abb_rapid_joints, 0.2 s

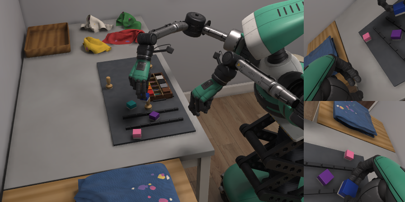R joints 131 46 -98 87 116 -61 -22, 630 -126 912, 2 0 -100, 51 86 1, 27, tips 15 24 124, 24 67 125, 6 66 125, -9 40 59, -21 40 54. L joints 152 50 -100 130 89 -83 80, 463 94 942, -2 0 -100, -100 0 2, 15, tips 15 -32 125, 24 -62 126, 6 -62 125, -10 -40 66, -21 -39 59. Torso joints 92. Base. Camera 860 1093 1721, -17 -81 -56, -97 24 -4
T_ROB_R: MoveAbsJ [130.6,46.3,-98.3,86.9,115.7,-61.3,-21.7], vmax, fine, tool0;
T_ROB_R: g_MoveTo 27.3;
T_ROB_R: Set_thumb [15.0,24.3,124.2];
T_ROB_R: Set_index [23.6,66.8,125.2];
T_ROB_R: Set_middle [6.3,66.5,125.5];
T_ROB_R: Set_ring [-9.3,40.0,59.4];
T_ROB_R: Set_little [-20.8,39.6,53.8];
T_ROB_L: MoveAbsJ [151.5,49.7,-99.7,129.9,89.0,-83.3,79.7], vmax, fine, tool0;
T_ROB_L: g_MoveTo 15.1;
T_ROB_L: Set_thumb [14.7,-31.9,124.6];
T_ROB_L: Set_index [23.7,-61.6,125.6];
T_ROB_L: Set_middle [6.4,-62.3,124.9];
T_ROB_L: Set_ring [-9.7,-40.3,65.7];
T_ROB_L: Set_little [-21.3,-38.8,59.4];
Set_torso [91.9];
Set_base [0.0,0.0,0.0];

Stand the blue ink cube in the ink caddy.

T_ROB_R: MoveAbsJ [129.7,53.1,-96.3,88.0,122.3,-68.1,-36.2], vmax, fine, tool0;
T_ROB_R: g_MoveTo 12.8;
T_ROB_R: Set_thumb [15.9,36.9,121.4];
T_ROB_R: Set_index [22.9,60.8,124.1];
T_ROB_R: Set_middle [6.0,59.9,123.4];
T_ROB_R: Set_ring [-9.9,40.6,57.6];
T_ROB_R: Set_little [-20.6,39.8,52.3];
T_ROB_L: MoveAbsJ [151.6,49.6,-99.6,129.9,89.1,-83.4,79.7], vmax, fine, tool0;
T_ROB_L: g_MoveTo 15.5;
T_ROB_L: Set_thumb [14.7,-32.2,124.3];
T_ROB_L: Set_index [23.7,-61.8,125.5];
T_ROB_L: Set_middle [6.3,-62.5,124.9];
T_ROB_L: Set_ring [-10.3,-40.1,65.5];
T_ROB_L: Set_little [-21.1,-38.8,59.5];
Set_torso [91.0];
Set_base [0.1,0.0,0.0];
